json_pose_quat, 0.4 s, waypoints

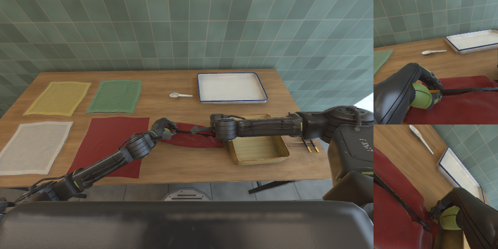R 423 -134 18, 2 -13 -99, 100 1 2, 0, tips 15 47 123, 25 50 126, 5 47 125, -11 43 56, -22 41 51. L 418 59 26, 22 -52 -83, -98 -13 -17, 0, tips 14 -39 124, 25 -54 125, 7 -51 125, -10 -43 56, -22 -42 51. Base. Head 0 57. Camera 92 0 586, 54 0 -84, 0 -100 0
{"right": {"position": [0.423, -0.134, 0.018], "rotation": [0.053, 0.701, 0.710, -0.040], "gripper": 0.000, "thumb": [0.015, 0.047, 0.123], "index": [0.025, 0.050, 0.126], "middle": [0.005, 0.047, 0.125], "ring": [-0.011, 0.043, 0.056], "little": [-0.022, 0.041, 0.051]}, "left": {"position": [0.418, 0.059, 0.026], "rotation": [0.122, 0.702, -0.650, 0.266], "gripper": 0.000, "thumb": [0.014, -0.039, 0.124], "index": [0.025, -0.054, 0.125], "middle": [0.007, -0.051, 0.125], "ring": [-0.010, -0.043, 0.056], "little": [-0.022, -0.042, 0.051]}, "base": [0.000, 0.000, 0.000], "head": [-0.002, 0.999]}

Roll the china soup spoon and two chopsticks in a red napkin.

{"right": {"position": [0.424, -0.135, 0.018], "thumb": [0.016, 0.058, 0.119], "index": [0.022, 0.041, 0.122], "middle": [0.005, 0.040, 0.121]}, "left": {"rotation": [0.121, 0.702, -0.650, 0.265], "gripper": 0.012, "thumb": [0.015, -0.031, 0.124], "index": [0.025, -0.063, 0.125], "middle": [0.006, -0.064, 0.125], "ring": [-0.010, -0.041, 0.064], "little": [-0.022, -0.041, 0.056]}}
